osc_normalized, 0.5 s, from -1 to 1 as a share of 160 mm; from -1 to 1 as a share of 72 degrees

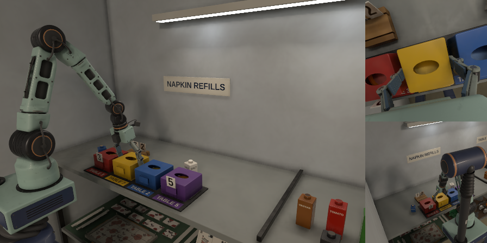R 422 -37 65, 21 -1 -98, 0 -100 1, 124. Base. Camera -323 -917 562, 77 58 -27, 60 -80 -3

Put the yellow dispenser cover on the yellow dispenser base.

[-0.001, 0.001, -0.027, 0.000, 0.000, 0.000, -0.73, 0.000, 0.000, 0.000]
